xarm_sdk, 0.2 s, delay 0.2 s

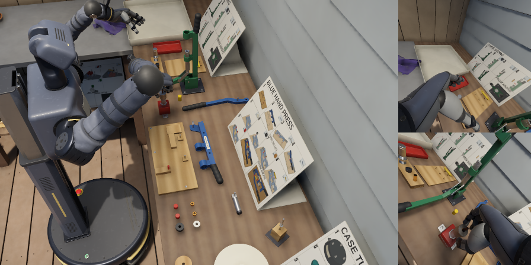R 434 101 111, 0 0 -100, 96 28 0, 22, tips 15 21 124, 15 73 125, 6 43 74, -10 40 66, -21 39 59. L 413 411 259, 68 -40 -61, -42 -90 13, 96, tips 15 12 123, 21 -106 124, 4 -106 125, -13 -107 122, -28 -104 102. Base. Camera 218 -1043 1172, 21 62 -75, 95 -31 1
right.set_servo_cartesian([433.9, 100.6, 110.7, -179.8, -0.2, 106.5])
right.set_gripper_position(197)
right.move_thumb(14.9, 20.8, 124.2)
right.move_index(15.3, 72.8, 125.4)
right.move_middle(6.3, 43.3, 74.1)
right.move_ring(-9.8, 40.5, 66.3)
right.move_little(-21.5, 38.8, 59.5)
left.set_servo_cartesian([412.8, 410.9, 259.3, 167.8, -51.3, -15.2])
left.set_gripper_position(850)
left.move_thumb(15.0, 12.0, 123.1)
left.move_index(21.1, -105.6, 124.2)
left.move_middle(3.9, -106.2, 125.3)
left.move_ring(-12.6, -106.9, 121.5)
left.move_little(-28.2, -104.4, 102.2)
base.move(0.0, 0.0, 0.0)

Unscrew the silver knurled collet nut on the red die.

right.set_servo_cartesian([433.7, 102.1, 110.9, -179.8, 0.2, 58.1])
right.set_gripper_position(131)
right.move_thumb(14.9, 25.8, 124.2)
right.move_index(15.3, 67.8, 125.4)
right.move_middle(6.6, 43.5, 73.8)
right.move_ring(-9.9, 40.3, 66.0)
right.move_little(-21.2, 38.7, 59.5)
left.set_servo_cartesian([412.3, 411.9, 258.9, 167.7, -51.3, -15.1])
